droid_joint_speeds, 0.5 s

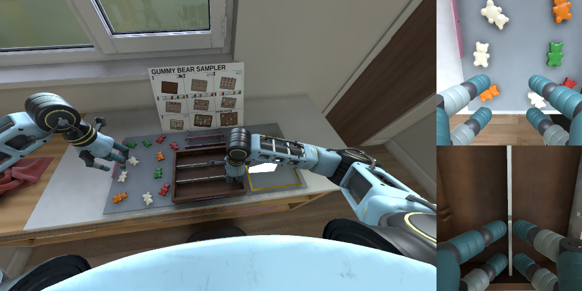R joints 46 37 -72 121 55 -98 75, 347 -90 42, 0 0 -100, 100 1 0, 5, tips 19 -10 130, 19 11 131, -19 11 130, -19 -9 131. L joints 55 77 -55 123 -96 95 -46, 389 308 158, 0 0 -100, 0 -100 0, 35, tips 19 26 131, 19 -26 131, -19 -26 131, -19 26 131. Torso joints 704. Base. Camera 124 -7 593, 56 -6 -83, -11 -99 0

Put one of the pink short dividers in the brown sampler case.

[0.06, -0.02, 0.06, 0.04, 0.08, -0.09, 0.03, 0.91, 0.000, -0.005, 0.002, 0.000, 0.002, 0.000, 0.000, 0.002, 0.002, 0.000, -0.004, 0.000, 0.00, 0.00, 0.00, 0.00, 0.00, 0.00, 0.00, 0.69, 0.000, 0.000, 0.000, 0.000, 0.000, 0.000, 0.000, 0.000, 0.000, 0.000, 0.000, 0.000, 0.000, 0.000, 0.000, 0.000]
